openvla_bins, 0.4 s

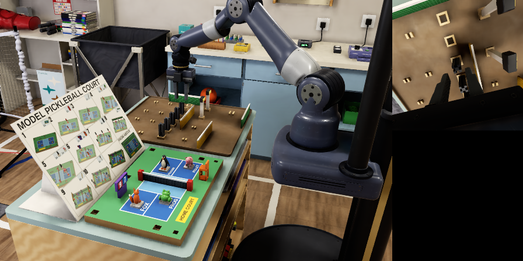R -62 -144 1552, -1 90 44, 95 14 -27, 32. Base. Camera 656, 1 -90 -44

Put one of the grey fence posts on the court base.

129 130 132 128 128 128 74 128 128 128
